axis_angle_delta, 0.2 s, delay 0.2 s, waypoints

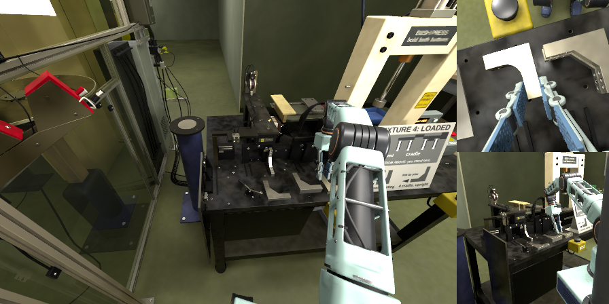R 614 -114 38, -33 -11 -94, -33 94 0, 23. Base. Camera 2 156 610, 74 19 -65, 25 -97 0

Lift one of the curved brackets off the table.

position: 0.0 0.0 0.2; rotation: -0.02 -0.27 -0.96 0.5; gripper: 0.0
base: 0.1 0.0 0.0
